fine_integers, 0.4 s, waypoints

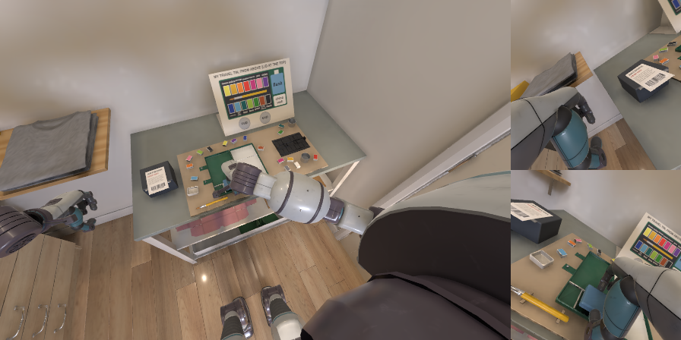R 507 -48 37, 5 2 -100, 100 8 5, 25, tips 24 27 133, 25 89 135, 9 56 79. L 482 441 112, -1 0 -100, -100 -8 1, 17, tips 24 -32 133, 26 -84 135, 8 -54 93. Camera 99 -21 733, 53 -17 -83, -31 -95 0
50687,-4769,3691,21207,22903,747,2476,2383,2731,13329,2506,8881,13456,871,5612,7852,48249,44075,11161,23033,-21279,-60,1685,2431,-3198,13288,2574,-8403,13490,837,-5442,9294

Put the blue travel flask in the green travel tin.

50741,-4877,3186,21029,22722,739,972,2541,3977,12966,2667,7730,13114,873,5622,7855,48266,44068,11180,23034,-21282,-63,1721,2419,-3172,13298,2574,-8418,13494,839,-5440,9281
